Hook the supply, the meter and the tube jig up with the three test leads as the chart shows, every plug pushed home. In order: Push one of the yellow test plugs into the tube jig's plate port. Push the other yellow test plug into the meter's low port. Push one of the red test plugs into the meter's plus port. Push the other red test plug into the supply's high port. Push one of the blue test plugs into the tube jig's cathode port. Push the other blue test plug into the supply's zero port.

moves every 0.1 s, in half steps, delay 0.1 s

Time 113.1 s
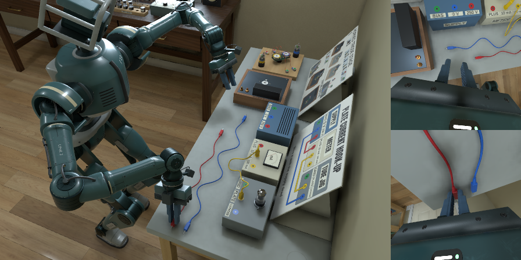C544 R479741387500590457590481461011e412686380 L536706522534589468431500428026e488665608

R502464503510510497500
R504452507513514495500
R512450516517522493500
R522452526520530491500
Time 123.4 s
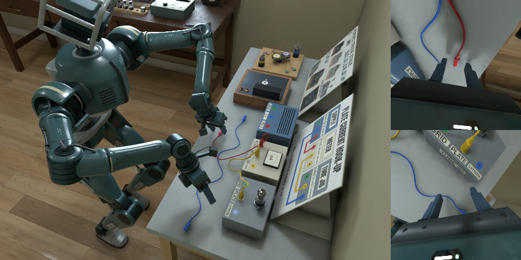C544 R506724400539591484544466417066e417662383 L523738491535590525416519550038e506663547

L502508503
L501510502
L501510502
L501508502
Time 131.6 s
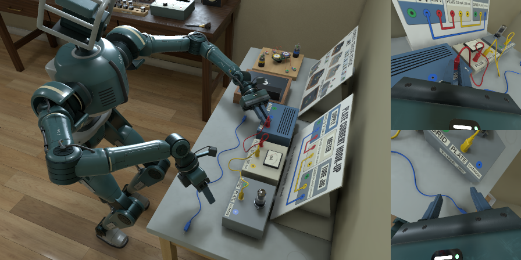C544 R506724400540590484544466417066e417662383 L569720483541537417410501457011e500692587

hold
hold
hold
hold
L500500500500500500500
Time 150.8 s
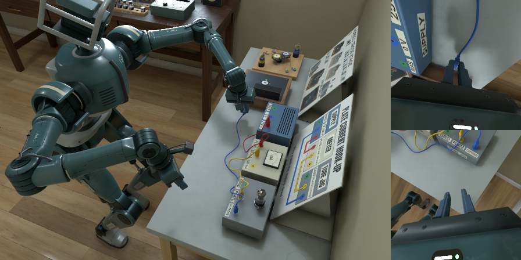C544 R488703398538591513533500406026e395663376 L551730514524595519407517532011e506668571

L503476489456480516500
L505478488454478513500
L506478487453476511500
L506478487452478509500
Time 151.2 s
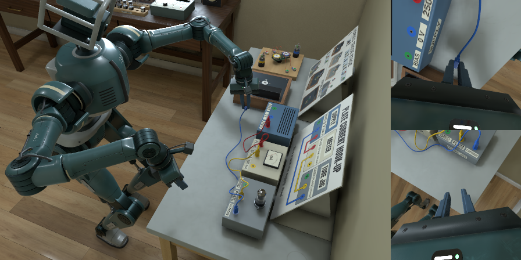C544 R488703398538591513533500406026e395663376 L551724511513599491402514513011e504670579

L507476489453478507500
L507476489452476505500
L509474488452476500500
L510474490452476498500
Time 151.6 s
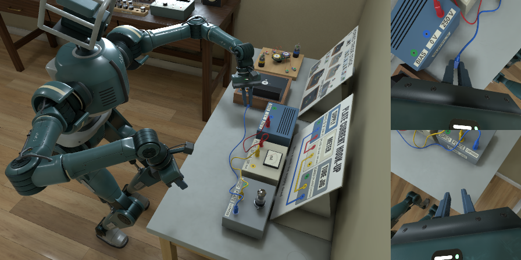C544 R488703398538591513533500406026e395663376 L553719509512591460401509492011e501674590

L511472491454476497500
L513472490453476495500e470512548
L515472489454474492500
L516476491456474491500
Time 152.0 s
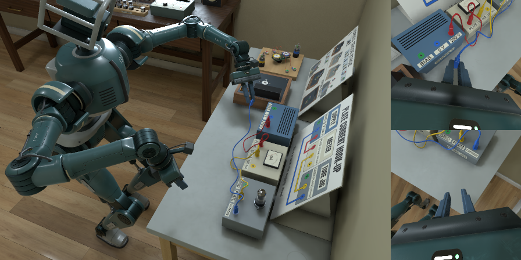C544 R488703398538591513533500406026e395663376 L555713506523573435404505472011e495678600

L521486488461478488500
L527496487465482488500
L530508485474486492500
L529514486483488494500
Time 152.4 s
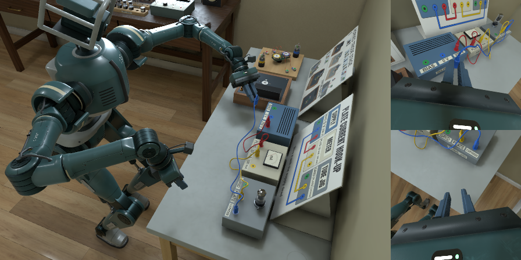C544 R488703398538591513533500406026e395663376 L560710504539550423410502456011e491681605

L517512490491494496500
hold
hold
hold
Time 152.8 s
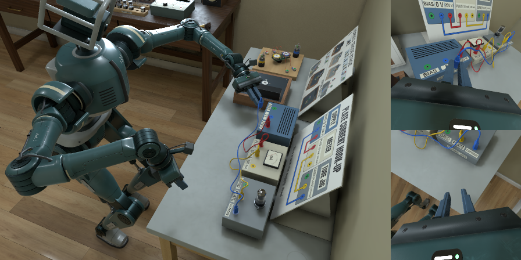C544 R488703398538591513533500406026e395663376 L564712502545542421413500451011e492684604

hold
L507502496
L515504494
L525508488
L533510485
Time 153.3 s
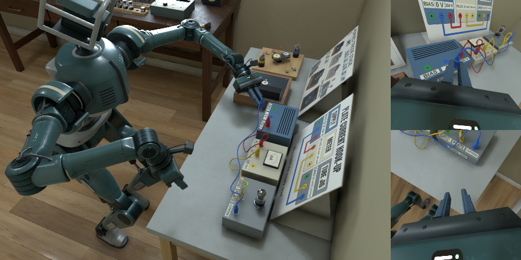C544 R488703398538591513533500406026e395663376 L565713501544542421413500451011e493684602

L537510483499498498500
L534510487
L525510492
L518506494
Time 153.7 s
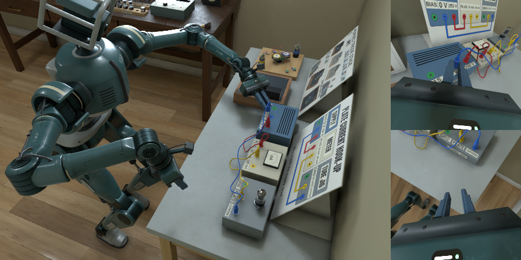C544 R488703398538591513533500406026e395663376 L572715498545542421413500451011e496687597

L511504498
hold
hold
hold
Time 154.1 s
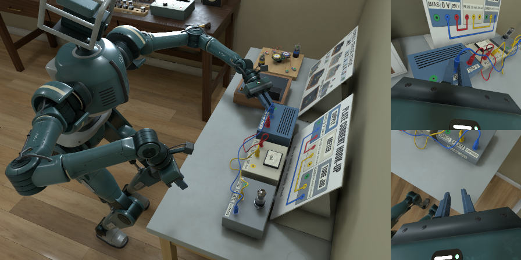C544 R488703398538591513533500406026e395663376 L574716498545541421413500451011e497688595

L499502498
L500506496
L500508496
L501510497
L501508497501500502500
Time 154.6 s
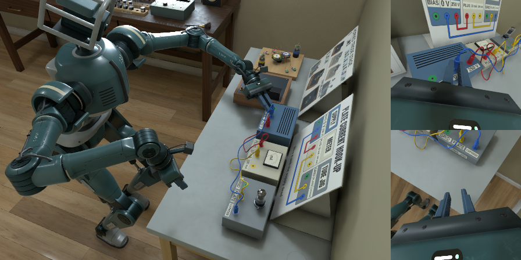C544 R488703398538591513533500406026e395663376 L574717497545541421413501451011e497688594

L502510499
L500512500
L498514501
L498516501
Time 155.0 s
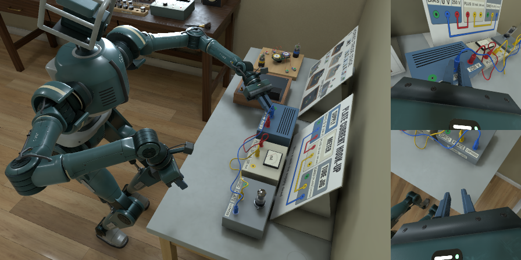C544 R488703398538591513533500406026e395663376 L574718497545541421413500450011e498689594

L498520501504500502500
L498522501
L497520502
L498524504505502504500
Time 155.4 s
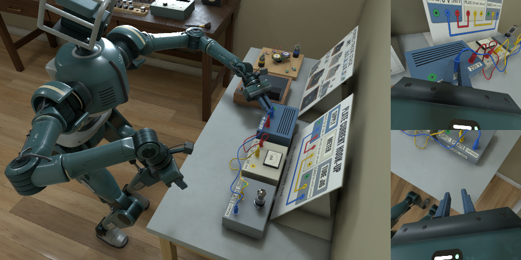C544 R487703398539591513533500406026e395663376 L574719497546541421413501450011e498690593

L496528505
L496532505
L496536505
L494538506
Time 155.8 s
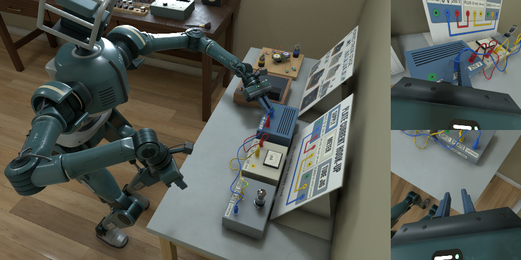C544 R487703398539591513533500406026e395663376 L574720497545540421413501451011e497691594

L494536506
L495540507508500507500
L503502501500500500500
hold
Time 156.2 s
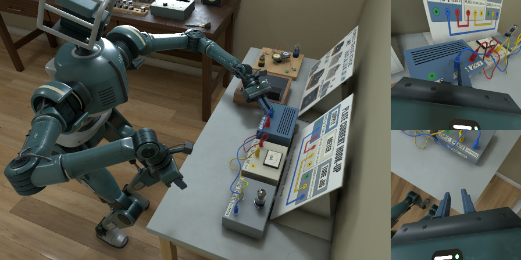C544 R487703398539591513533500406026e395663376 L574721497546540421413501450011e497691594

hold
hold
hold
hold
L503502501500500500515
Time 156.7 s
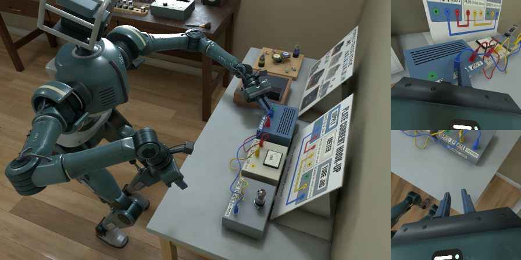C544 R488703398538591513533500406026e395663376 L574721497545540420413501451011e497692594

hold
hold
L499500498
hold
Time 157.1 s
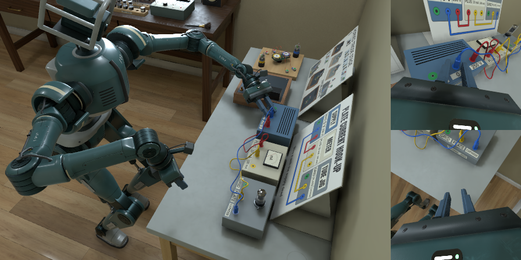C544 R488703398538591513533500406026e395663376 L575721497545540420413501451026e497692594

L496498505
L493494511
L487488521503500501500
L480482533
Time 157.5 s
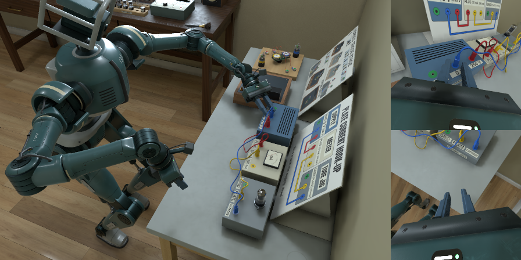C544 R488703398538591513533500406026e395663376 L574720498545540420413501451026e496691595

L469476541507500505500
L458474547515502510500
L453468546524504514500
L447468547533506518500
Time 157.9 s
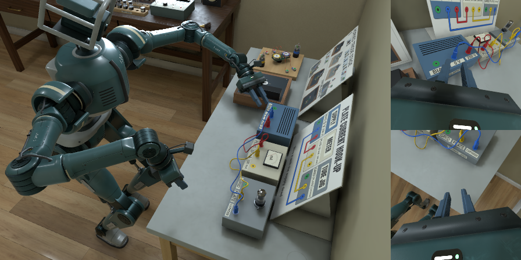C544 R488703398538591513533500406026e395663376 L567715507543548424413501451026e492686603

L443466549540506521500
L442466555544506523500
L444466558544506523500
L447466563543506522500
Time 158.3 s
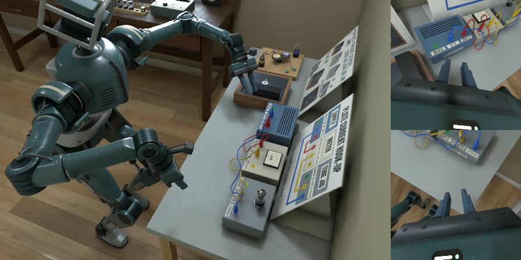C544 R488703398538591513533500406026e395663376 L555708518531573439411501455026e489677608

L451470559536504518500
L460474551530504515500
L475484533519504512500
L489494513508502507500
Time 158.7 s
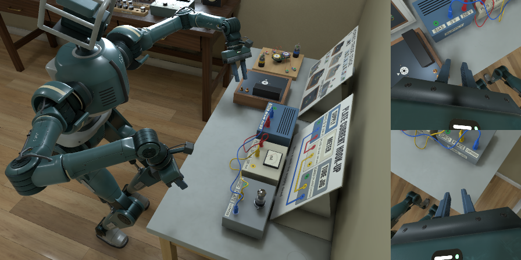C544 R488703398538591513533500406026e395663376 L546702530521588458409501458026e488672609

hold
L499500498
hold
hold
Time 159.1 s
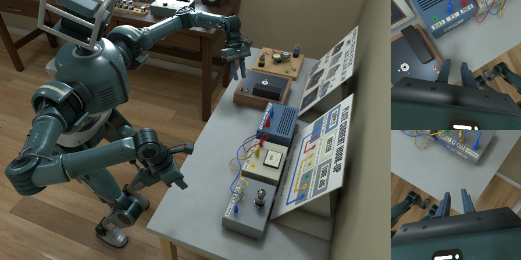C544 R488703398538591513533500406026e395663376 L545702531519589459409500458026e488672608

hold
hold
hold
hold
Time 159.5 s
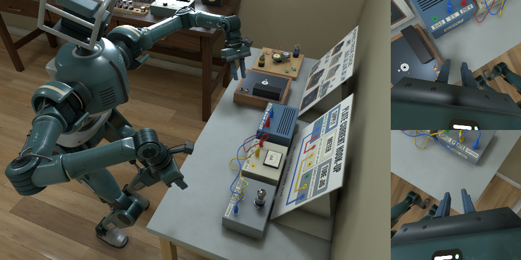C544 R488703398538591513533500406026e395663376 L545702530519589459409500458026e488672608

hold
hold
hold
hold
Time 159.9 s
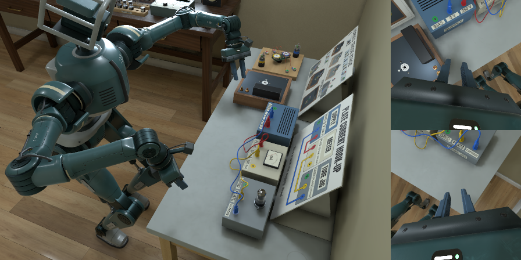C544 R488703398538591513533500406026e395663376 L545702530519589459409500458026e488672608

done
